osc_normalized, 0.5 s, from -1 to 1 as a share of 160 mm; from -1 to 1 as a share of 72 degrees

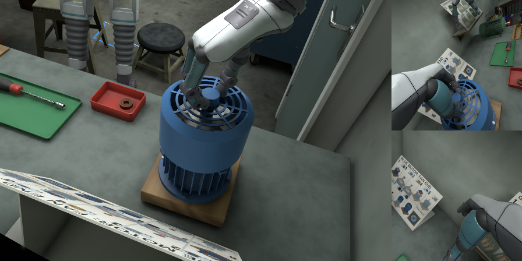R 683 -70 363, 0 0 -100, 100 0 0, 119, tips 21 -14 152, 30 130 154, 6 130 155. L 686 382 268, -1 -1 -100, -55 84 0, 21, tips 22 -37 152, 34 -77 154, 9 -80 153. Base. Camera 1102 329 621, -68 6 -73, -4 99 12

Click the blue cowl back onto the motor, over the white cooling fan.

[0.000, 0.000, 0.000, 0.000, 0.000, 0.000, -1.00, 0.000, 0.000, 0.000, 0.000, 0.000, 0.000, 0.000, 0.000, 0.000, 0.000, 0.001, 0.000, 0.000, 0.000, 0.000, 0.90, -0.015, 0.099, 0.043, 0.006, -0.044, 0.022, 0.007, -0.041, 0.021, 0.000, 0.000, 0.000]
